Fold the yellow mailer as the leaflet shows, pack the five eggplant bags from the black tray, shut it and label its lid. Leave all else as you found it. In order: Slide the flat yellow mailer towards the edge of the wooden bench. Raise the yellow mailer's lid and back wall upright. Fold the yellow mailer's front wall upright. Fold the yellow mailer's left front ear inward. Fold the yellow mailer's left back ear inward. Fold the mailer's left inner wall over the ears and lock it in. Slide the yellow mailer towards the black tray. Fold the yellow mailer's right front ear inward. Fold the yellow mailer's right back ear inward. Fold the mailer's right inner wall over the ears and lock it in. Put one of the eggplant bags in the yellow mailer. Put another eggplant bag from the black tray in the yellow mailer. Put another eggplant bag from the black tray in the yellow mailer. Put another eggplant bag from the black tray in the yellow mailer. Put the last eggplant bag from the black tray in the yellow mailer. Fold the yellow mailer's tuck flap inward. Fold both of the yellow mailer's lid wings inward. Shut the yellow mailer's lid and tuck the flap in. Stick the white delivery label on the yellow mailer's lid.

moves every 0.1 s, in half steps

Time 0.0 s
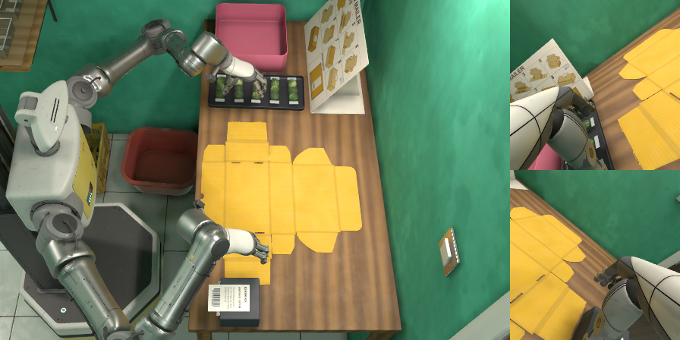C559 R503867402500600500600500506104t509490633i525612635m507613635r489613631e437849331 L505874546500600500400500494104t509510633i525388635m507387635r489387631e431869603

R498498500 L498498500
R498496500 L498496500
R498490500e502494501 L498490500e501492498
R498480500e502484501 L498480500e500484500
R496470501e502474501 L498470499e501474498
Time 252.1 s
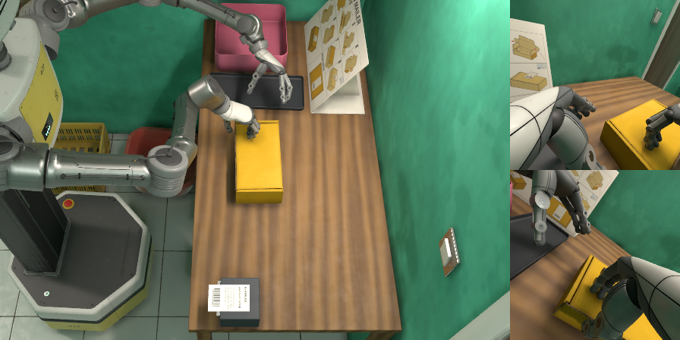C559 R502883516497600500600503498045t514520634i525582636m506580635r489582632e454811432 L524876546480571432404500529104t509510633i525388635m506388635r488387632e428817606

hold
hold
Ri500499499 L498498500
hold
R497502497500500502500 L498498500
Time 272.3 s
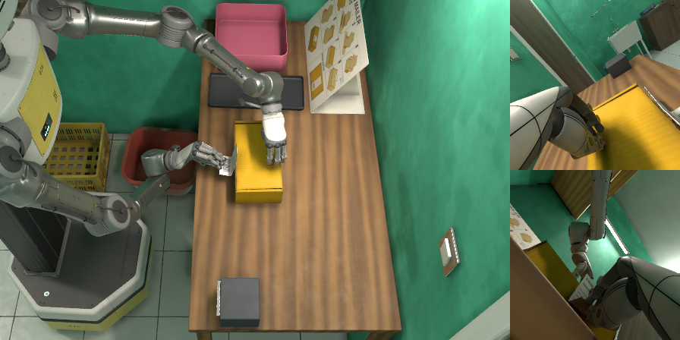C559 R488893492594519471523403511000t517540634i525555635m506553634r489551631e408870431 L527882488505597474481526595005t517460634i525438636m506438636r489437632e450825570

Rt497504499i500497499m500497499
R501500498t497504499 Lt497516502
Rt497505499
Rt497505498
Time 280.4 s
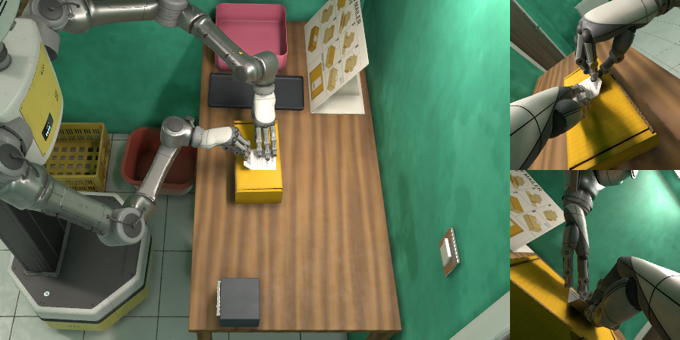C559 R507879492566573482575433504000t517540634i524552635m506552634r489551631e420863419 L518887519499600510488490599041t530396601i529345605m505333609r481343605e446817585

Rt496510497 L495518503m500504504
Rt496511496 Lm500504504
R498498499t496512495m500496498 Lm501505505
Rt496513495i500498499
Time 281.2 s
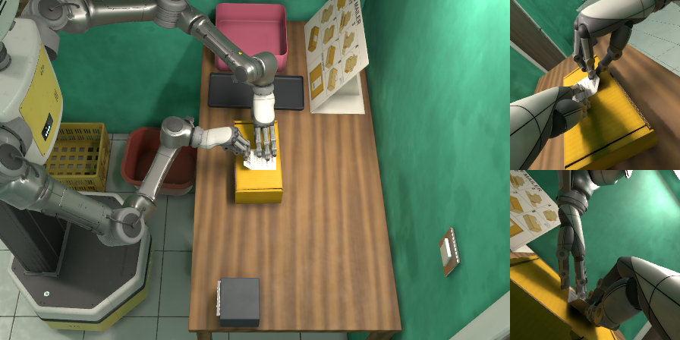C559 R507879492566573482574433504000t517540634i525553635m506552635r489551631e420863419 L518889519500600507488493599042t530396601i529344604m505330604r481342604e445818585

R500496500t500499500m500500499 L496508501507500496500m501506507e507496494
R502494500500500502500i500499500r500501500 L497510503507500494500
R502494500t500499500i499500500m500501500 L497510503507500494500i500501501m501507509
R502494500501500504500t500499499i500501500r500502500 L497512505507500496500m500508510r500500501
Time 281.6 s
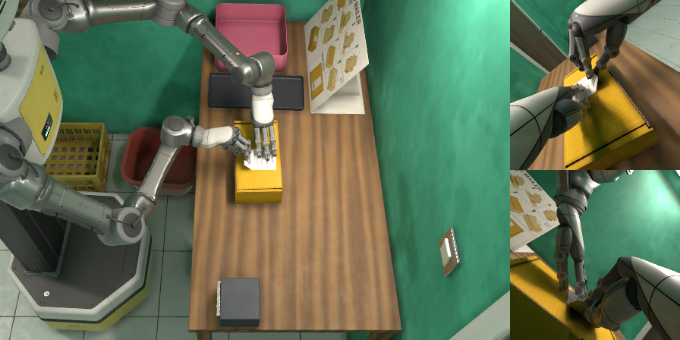C559 R507878492566573482575434504000t516538634i525553635m506553634r489552631e420863419 L518889519504600507487493599043t530396601i529344603m505330604r481343604e444818587

R502494500i500502500m500502500r500502500 L497512505507500494500i500502502
R504494499500500502500t499496499i500506501m500506500r500505500 L497514505509500494500i500503503m500509511r500501501
R502494500500500502500t499492500i501512502m500512501r500512500 L497514505509498494500m500510512r500502502
R498494500499500504500t499491500i501518501m500512501r500509500 L497514505m500511513r500502502
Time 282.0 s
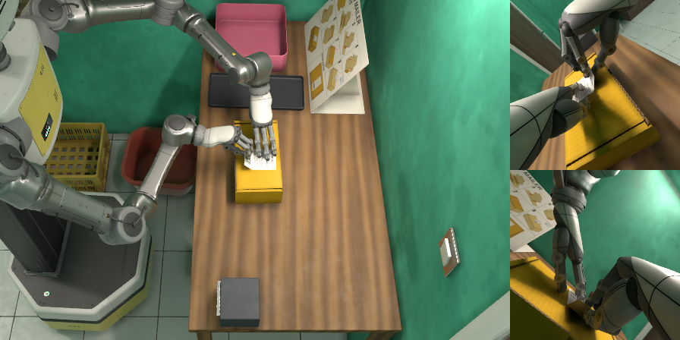C559 R508878492564575483576435503004t516534634i524552635m506557634r489556631e421862419 L518890520509599507487494599043t530396601i529343602m505330604r481343604e443819589

R494496500500500508500t499492500i501515501m500509501r500509500 Lm500513514r500502503
R489496499501500512500i501511499r500506500 Lm499514515
R485496498500500515500i500503499 L497512505511500501500m499514516r500502502
R481494499499500513500 L495512505i498504505m498516518
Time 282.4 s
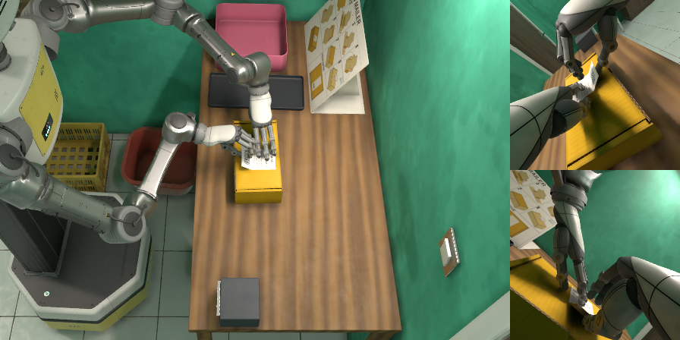C559 R507878492558579483581441504025t515527634i525569636m506568635r489567631e421862420 L519890520511599506488496599043t530396601i531343602m507330605r481344606e442819589

R481494499499500513500 Lm497517518
R485494500501500510500t500499500 Li497504505
Li498505505m495516517
Rt500499500 Li498504505m494517517r500499499
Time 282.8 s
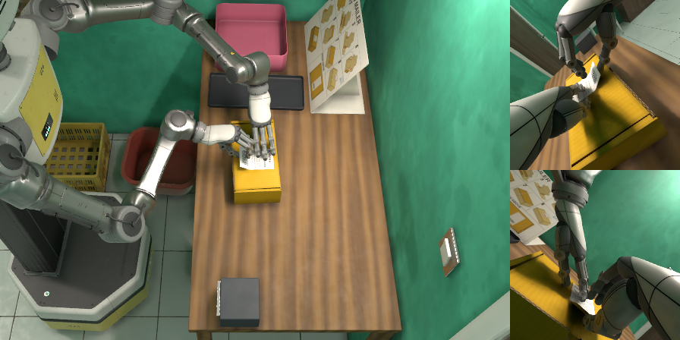C559 R505878492553583482584446504024t515528634i525568635m506568635r489568631e420863421 L518890519511599505489497599041t530396601i529345604m508332607r481345607e442819590

R492494500500500502500 Li498504505m493517517r500498499
Rt500502500 Li499504505m493519518
R501500498t501504500 Lm494518517
R493492496 L501508504m494518517r500499499
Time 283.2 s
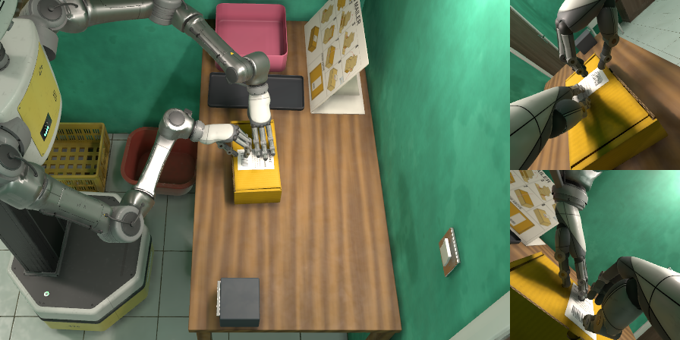C559 R504878492553583483585447504023t515528634i525568635m506568635r489568631e420863421 L518890519511599505489497599040t530396601i528345605m507333608r481343606e442819589

R472474497t501504500e500500492 L497492503m493519517r500498497
R453460487 L488480501514494505500i500503503m493519517
R443452469t500503500 L478474495512494505500r500499498
R436452452 L466476490510494506500i501497497m499514511r500499498
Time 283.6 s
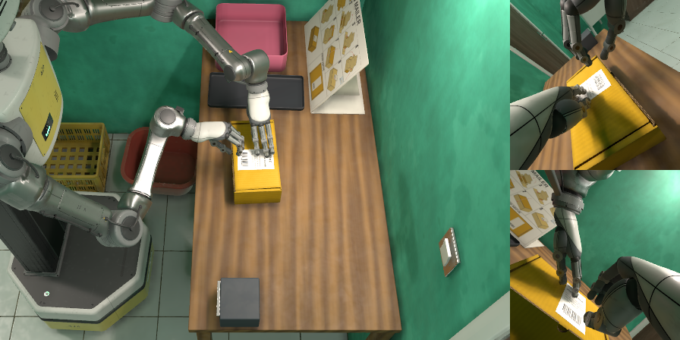C559 R496871490553583483585447504019t516532634i525568635m506568635r489568631e418864417 L516886519509599507487494599033t530396601i528349609m499345620r481344606e442817591

R431452439 L457478486508494506500i501496496m499512509r500499498
R429452433e476510446 L458486488504496507500m500505504r500499498
R428452429e478506446 L466500490501498506500m500500501
R445462446 L481516497501498504500m505488491
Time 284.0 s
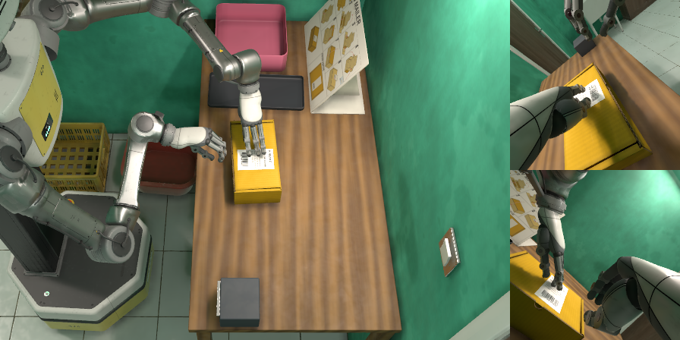C559 R483861477553583483585447504018t516534634i525567635m506568635r489568631e413867406 L509884517505599510485491598030t530396601i528345605m498354627r481346609e440816594

R470482471 L492526502m504487489
L498534507m505488490
L499536511m505492492
L498532507m506493492
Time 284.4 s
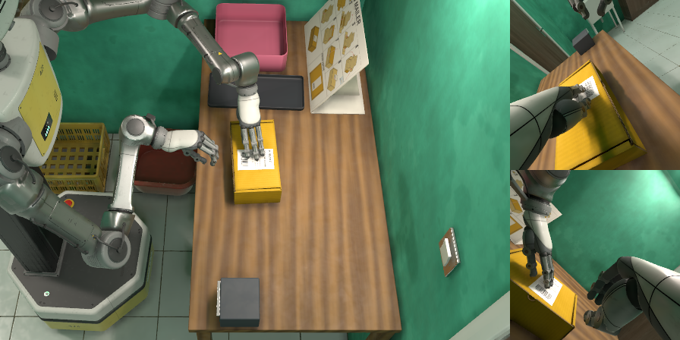C559 R479859473553583483585447504018t516534634i525567635m506568635r489568631e412867404 L508889518505600508484493598040t530396601i528345605m502334610r481347609e439818594

Lm506497496r500497497
L497514497i500499499m506499499r499498497
Lm504502503
Li501500499m503503504r499499498
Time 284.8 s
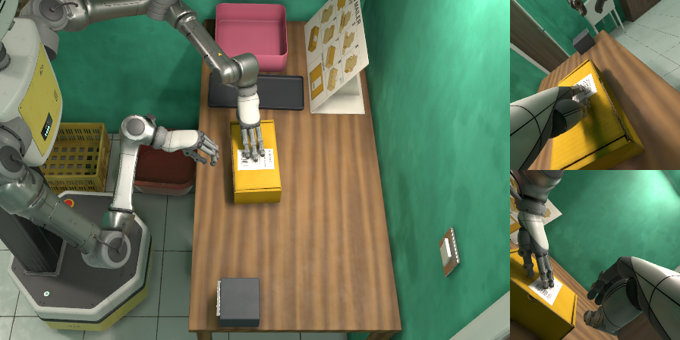C559 R479859473553583483585447504018t516534634i525567635m506568635r489568631e412867404 L508890519505600507483494598043t530396601i529343603m506329603r481343606e438820594

Li501500500m502502503r499499498
Lm502503504
Li500502502m501503505r499499497
Li500501501m501505507r499499497
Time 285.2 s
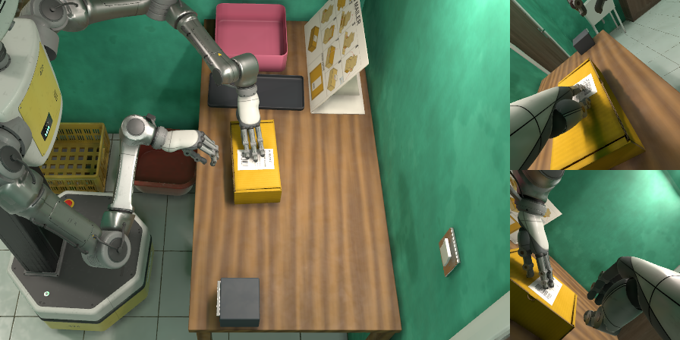C559 R479859473553583482585447504018t516534634i525567635m506568635r489568631e412867404 L508890518506600507483494598043t530396601i529343603m506329603r481343606e438820594

R501500496 Lm500507508r499499497
Li500503503m500508509r499498496
Lm500508510r499497494
Li500503503m500507509r499496493
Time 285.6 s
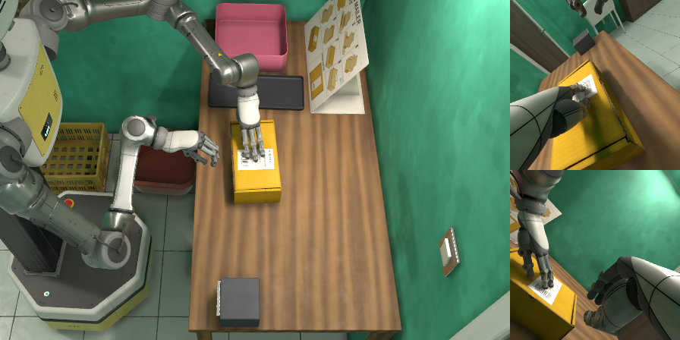C559 R479859473553583483585447504018t516534634i525567635m506568635r489568631e412867404 L508890518505600506484495598042t530396601i529345604m506330605r480343605e438820594

Lm500508509r500496492
L496506501i500503503m500510511r500496493
L495490497m500511512r500499498
L491474496i500503503m500509511r501503505
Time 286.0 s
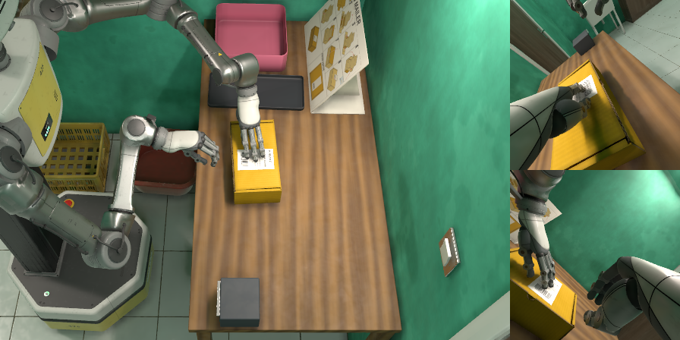C559 R479859473553583482585447504018t516534634i525567635m506568635r489568631e412867404 L508889518505600507484494598040t530396601i529346605m505332607r480339598e438819594

L480470495509500504500i500501501m501510510r501503505
L468474496506500507500i500498499m501507507r501504505e505478505
R496498499 L458486496504502507500i500498498r500502502
L456498499502502508500i500498498m499496496
